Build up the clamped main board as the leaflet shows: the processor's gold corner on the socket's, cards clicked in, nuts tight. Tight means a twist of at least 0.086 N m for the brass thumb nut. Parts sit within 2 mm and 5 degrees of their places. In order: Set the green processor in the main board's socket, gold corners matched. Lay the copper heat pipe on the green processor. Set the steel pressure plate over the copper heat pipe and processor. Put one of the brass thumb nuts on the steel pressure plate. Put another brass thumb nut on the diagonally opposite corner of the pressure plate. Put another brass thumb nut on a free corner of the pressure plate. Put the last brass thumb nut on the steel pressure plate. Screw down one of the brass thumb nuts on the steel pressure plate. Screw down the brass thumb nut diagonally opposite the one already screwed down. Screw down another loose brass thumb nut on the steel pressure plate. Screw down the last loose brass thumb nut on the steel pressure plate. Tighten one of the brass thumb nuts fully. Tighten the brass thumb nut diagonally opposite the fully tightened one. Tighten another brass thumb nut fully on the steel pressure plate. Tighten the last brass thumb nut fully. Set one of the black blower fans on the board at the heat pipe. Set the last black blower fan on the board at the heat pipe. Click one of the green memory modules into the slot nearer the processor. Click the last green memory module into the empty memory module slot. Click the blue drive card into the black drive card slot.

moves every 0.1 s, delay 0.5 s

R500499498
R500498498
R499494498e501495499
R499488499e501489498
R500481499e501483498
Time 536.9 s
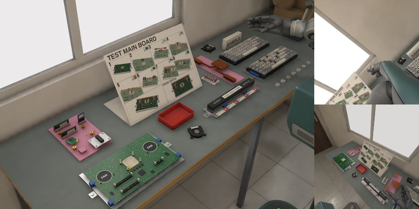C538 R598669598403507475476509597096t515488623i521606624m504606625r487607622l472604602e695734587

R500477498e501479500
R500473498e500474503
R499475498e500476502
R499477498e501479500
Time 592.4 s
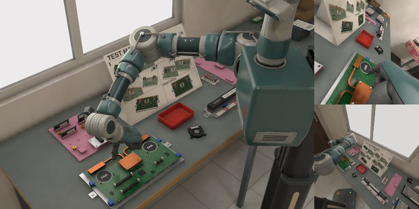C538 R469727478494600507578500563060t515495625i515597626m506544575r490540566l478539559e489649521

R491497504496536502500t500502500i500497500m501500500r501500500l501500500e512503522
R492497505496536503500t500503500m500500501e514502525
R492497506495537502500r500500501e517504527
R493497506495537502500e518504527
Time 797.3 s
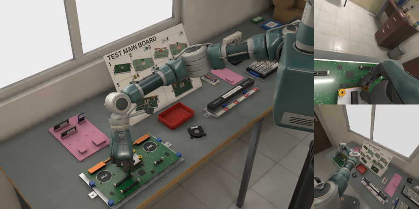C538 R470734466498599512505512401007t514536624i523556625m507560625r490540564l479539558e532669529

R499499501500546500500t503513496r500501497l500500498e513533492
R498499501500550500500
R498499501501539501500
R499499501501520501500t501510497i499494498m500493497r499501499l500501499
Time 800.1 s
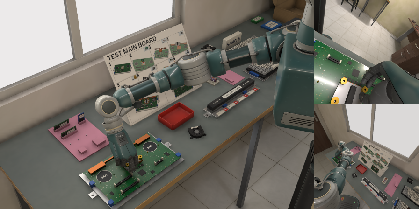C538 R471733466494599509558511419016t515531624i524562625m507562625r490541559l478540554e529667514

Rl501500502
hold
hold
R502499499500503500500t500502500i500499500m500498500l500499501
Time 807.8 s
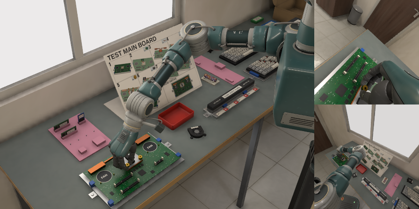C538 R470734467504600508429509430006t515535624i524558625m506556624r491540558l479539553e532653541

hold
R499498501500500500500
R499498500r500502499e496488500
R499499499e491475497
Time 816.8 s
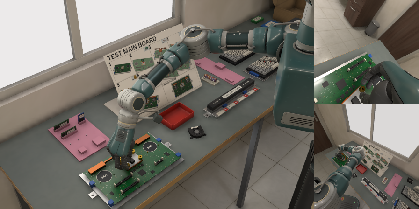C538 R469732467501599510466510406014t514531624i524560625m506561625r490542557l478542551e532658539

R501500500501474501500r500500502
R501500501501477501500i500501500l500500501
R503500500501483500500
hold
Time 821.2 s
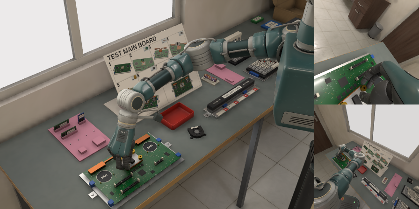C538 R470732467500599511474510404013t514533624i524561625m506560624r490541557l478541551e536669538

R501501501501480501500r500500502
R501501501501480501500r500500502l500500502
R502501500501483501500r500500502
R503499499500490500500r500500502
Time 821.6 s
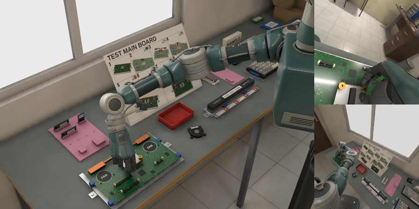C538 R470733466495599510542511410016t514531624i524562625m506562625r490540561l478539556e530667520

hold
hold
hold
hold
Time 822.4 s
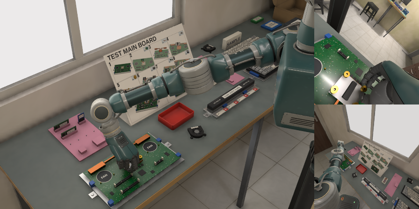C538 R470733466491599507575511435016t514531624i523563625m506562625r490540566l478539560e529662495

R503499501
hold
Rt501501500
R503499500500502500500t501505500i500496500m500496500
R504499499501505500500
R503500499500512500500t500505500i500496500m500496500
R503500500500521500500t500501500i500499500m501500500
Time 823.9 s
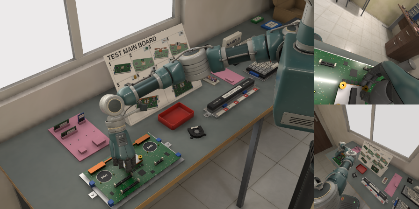C538 R470734467496599512529512405007t515536624i523557625m506559625r490540564l479539558e530668522

R499500500500545501500e513526503
R499500501500548500500m500491496r500501498l500501498
R499500501501550500500
R499499501501541501500
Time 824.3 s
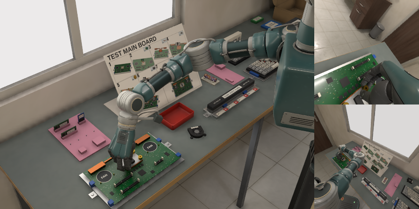C538 R471734466502599510461510409006t515537624i523557625m506559625r490540561l479539555e536669539

R499499501500522501500t500511496i498494498m500492496r500501499l500501499
Rt500509497i498495498m500494497
Rt499511496m500494497r499501499l500501499
Rt500512496i499494498r499501499l500501499
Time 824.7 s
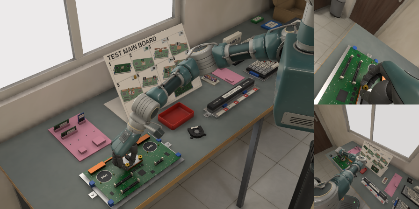C538 R471734466507600506413509452006t516537624i524558625m506559625r490540558l479540553e540676542

R500499501501498500500t500506498i500497499m500497499r500501500
R500499501501496500500t501500500i500500501m499500500r501500501l500499500
R500498501500486500500t500499500i500501500m500501500l500499501
R501496500500471499500t499499500i499502500m500502500r500499500
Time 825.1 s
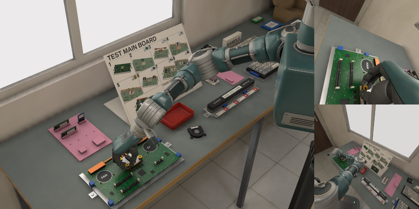C538 R470734466507600503403507478006t516536624i524557625m506558625r490541557l478541552e541679539

R501496500500459499500t499498500i500502499m500502500
R501497499500455500500t500497500i500502500m500503500e493481506
R501498498500455500500i500500499
R501498498500455500500t499497500
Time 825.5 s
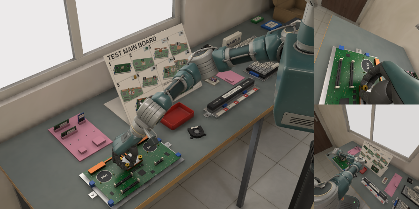C538 R470734466507600504404508474008t517535624i524559625m505558625r491541557l478541551e541679539

R501499498499455500500
R501500499499453500500t498496500i500499500
R502500499499450500500m500499500
R502501498500449499500t500497501e483490454
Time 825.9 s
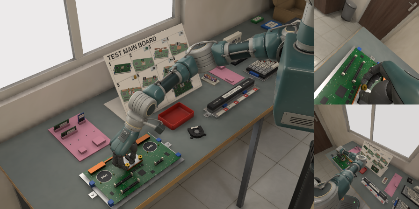C538 R471733467505599509432510427012t517535624i524562625m506561625r490541557l478541552e539674542

R502501498500450500500t500500501
R501500499500460500500t501501500
R502500499500473500500r500500501
R502500500500480500500t500500499i500501501m500501500r500499503l501498502
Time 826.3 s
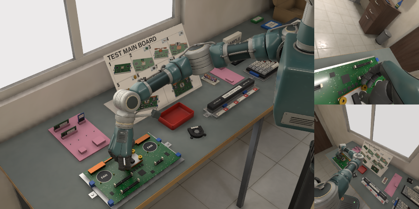C538 R470733467499599511491511401014t516532624i524561625m506562625r490541557l478541552e536672536

R501501501500482500500t499499500r500499506l501498503
R500501500501482500500i500501500m501501500l501499505
R502501499501485500500i500501500
Rr500500502l500500503
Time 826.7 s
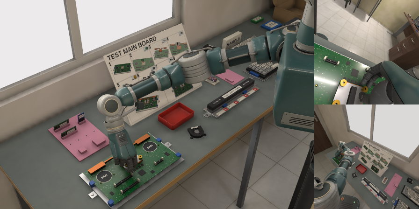C538 R471733466494599510551511415014t516532624i524561625m506561625r490541557l478541552e530668518

Rr500500502
R503499503500500501500l500500502
Rr500500502
R503499501500500500500
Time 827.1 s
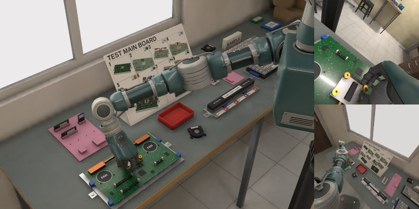C538 R470733467492599508572511431016t515531624i524562625m506562625r491540563l479539556e529664502

Rr500501501
hold
hold
R502500501500503500500t500504500i500495500m500495500
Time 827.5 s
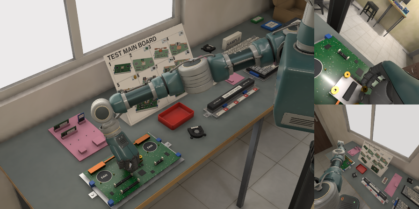C538 R470733467491599508575512434017t515531624i524562625m507562625r491540565l479539559e529663497

R502499500500507500500
R502499500500514500500t500504500i500494500m500495500
R502499500500523500500t500502500i499499500m500499500
R501500500500535501500t500507498i499498499m499498499r499500499l500500499
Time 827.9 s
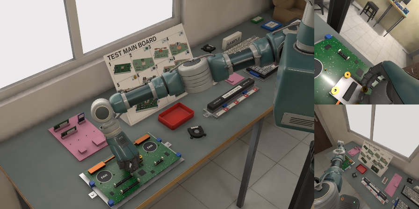C538 R470733466492599508575512434017t515531624i524562625m507562625r491540566l479539559e529663497

R501499499499544501500t501512496i499496498m499495497r499500497l501500497e512515559
R501499499499549501500t502513495i499494497m499494496
R500500499499551500500t503513496i499494498m500491496r500500497
R500499499499550500500i499493498r500500497l501501498
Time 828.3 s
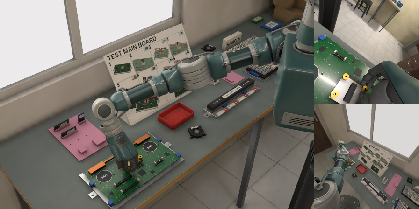C538 R470733466493599509564512424010t515533625i524557626m507558626r491540566l479539559e529665505

R500499499499548500500l501500498
R500499499500546501500m499493497r500500497l500500498e512510518
R500499500500545501500l500500498
R500499500500546501500r500501497l500500498e509514503
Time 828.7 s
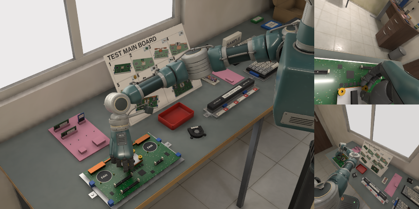C538 R470734466498599511507511401007t514536624i524556625m506558624r490540563l479539557e533671528

R499500500501548500500
R499500500500549500500t502512496i497492497m500493497r500501498l500501498
R499499500500535501500
R499499501500516501500
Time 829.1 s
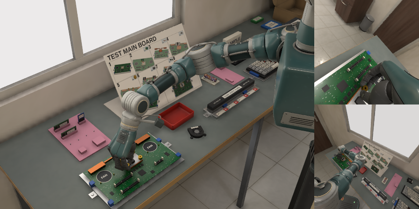C538 R470734466504600509443510418006t514536624i524556625m506557625r490540560l479539554e539674540

Rt501511496i498493497m501495498r500501499l500501499
Rt501510497i499494498m501497499
R500499500t501512496i499493497m500496498r500501499
R501499499t501514496i499492497m500495498r499501499e493487503
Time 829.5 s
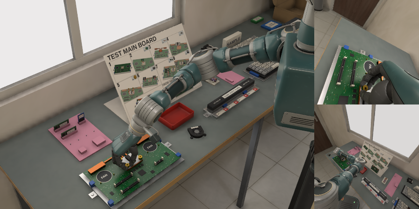C538 R470734466507600504405508471006t515536624i524556625m505557625r490541557l478540552e542680539

Ri498492497e487475505
R501499499t501510497i498494498m500496498e485468505
R501499498t501511497r500501500e486468502
R501500498500500499500t501510497e486467499
R502500498t501509497i499494498e487466498
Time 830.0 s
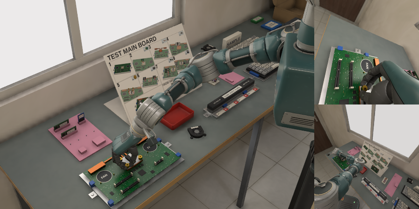C538 R470734466507600503403507477007t515535624i524557625m506556625r490542556l478541551e542681538

R502500498i499495498m500496498e488468495
R502500498500498500500t501504499i499498499m500498499e492476496
R502500498500494500500t500499500i500501500m500499500
R502498498500482500500t500499500i500501500m500501500
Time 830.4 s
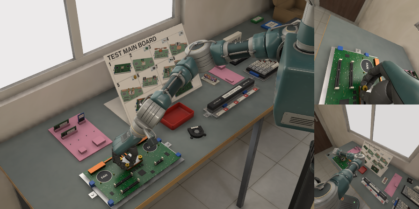C538 R470734466506600504403507477007t515535624i524557625m506557625r490543556l478541551e537670540

R502496498500468499500t500498500i500502500m500501500
R502496498500462499500t500498500i500502500m500502500e499487504
R501497498500464500500t500497500i500503500m500502499e498489500
R501498498500466501500m500502499
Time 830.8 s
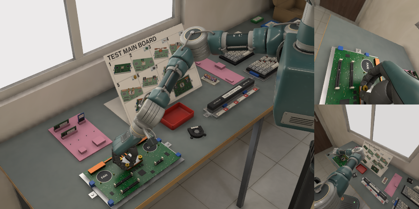C538 R470734466507600504403507477007t515535624i524557625m507557625r490543556l478541551e532657539

R501499499500466500500
R501500500500465500500i500501500r500500503l500499501
R502500500499464500500i500501500r500498506l501498505
R502500500500460500500
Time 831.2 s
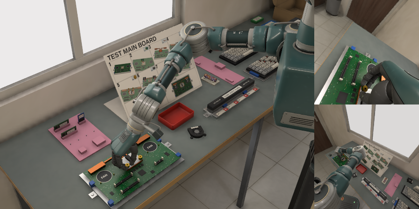C538 R470733466506600507419509443012t515533624i524559625m506561626r490543556l478541551e532653541

R502500500500455500500r500498503
R502500499500451500500r500500502l500500502e490509457
R502501499500450501500r500500502l500500502
R502501499500457501500r500500502
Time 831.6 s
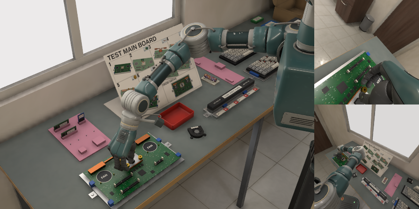C538 R470733466503599510455510411016t515531624i524561625m506562625r490543557l478541551e532656540

R502502500501467500500r500499503l500500502
R501501501501475500500r500500502
R502502501501477500500r500499501l501500502
R503501502501480500500r500500501
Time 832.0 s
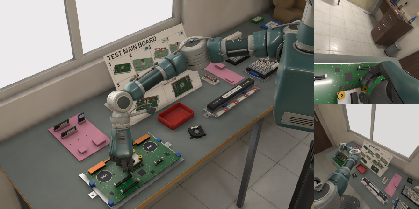C538 R470733467498599510515511402017t515531624i524562625m506562625r490541562l478539556e530663529

R504499501501488500500
R503498501
hold
hold
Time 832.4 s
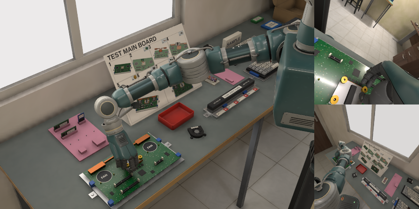C538 R470733466493599508562511422017t515531624i524562625m506562625r490541565l478539558e528663510

R501500500500503501500t500504500i500497500m500497500e498500512
R501501498500507501500t500505500i500495500m500496500e496500524
R501501500500515500500t500505500m500496500
R501500500499523500500t500500499i500496500m500496500
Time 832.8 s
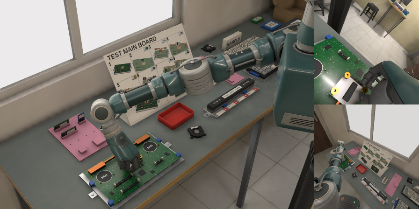C538 R470733466492599508575511435017t515530624i524562625m506562625r490541566l479539560e529662494

R501499500499534501500t501505498i499499499m500500499r500500499
R501499499500543501500t501510497i499497498m500498498r500500497l500500498e509508562
R500498500499549501500t502515496i499496498m499496498
R499498499499551501500t502510497i499497499r500500497l501500497
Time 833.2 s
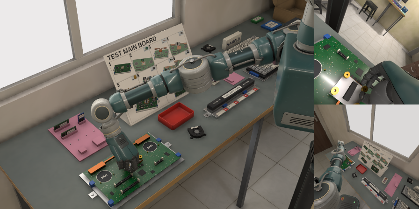C538 R470733466491599509572512432012t515533625i524560625m506560625r490541566l479539560e528662499

R499498499499548500500t502507498r500500497
R500498498499543500500t502507498i499495498l501501498
R500499498499539500500t502509497i499494498m500496498r500500497l500500498
R500499498499538500500l500500498e501487511
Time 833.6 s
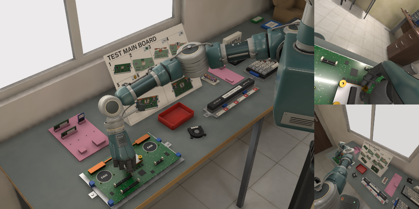C538 R470734467495599511535512407009t514534624i523557625m507560625r490541565l479539559e529663522

R500499499499537500500t502512496i499494498m500496498r500501497l500500498e503502507
R499498499500537501500i499493498l500501498e507520504
R498498500500541501500r500501497l500501498e511534500
R498499501500547500500t503512496l500501498
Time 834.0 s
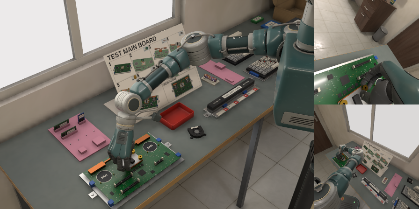C538 R470734467501599511468510406007t514536624i524558625m506558625r490540562l479540556e533661539

R498499501500539500500i498494498r500501498
R498498500501520501500
R498498500501506500500
hold
